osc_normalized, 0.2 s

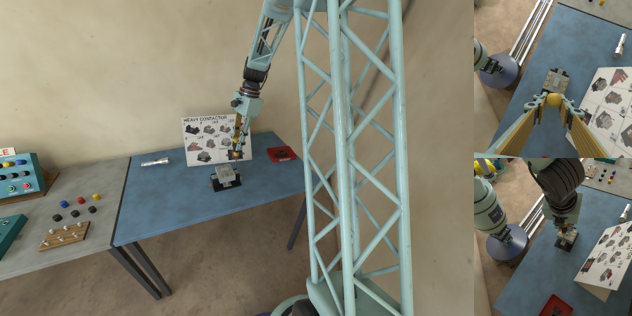R 747 -72 246, -4 24 -97, 98 21 1, 32. Base. Head -20 38. Camera 61 180 725, 74 -27 -61, -34 -94 0

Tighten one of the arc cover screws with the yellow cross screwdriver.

[0.000, 0.001, -0.011, 0.002, 0.002, 0.288, 1.00, 0.000, 0.000, 0.000, 0.000, 0.000]
